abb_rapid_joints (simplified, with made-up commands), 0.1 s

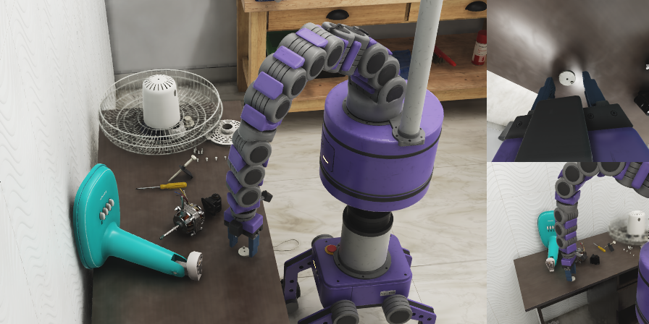R joints -26 21 -9 25 26 6 -31, 444 266 29, 0 0 -100, 73 -68 0, 56. Torso joints 128. Base. Camera 625 1702 1500, -10 -77 -63, -99 12 0
MoveAbsJ [-25.7,20.8,-8.6,24.8,25.6,6.3,-30.6], v10, fine, tool0;
g_MoveTo 55.7;
Set_torso [128.3];
Set_base [0.0,0.0,0.0];

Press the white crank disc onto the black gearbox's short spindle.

MoveAbsJ [-25.6,20.8,-8.6,24.8,25.6,6.3,-30.5], v10, fine, tool0;
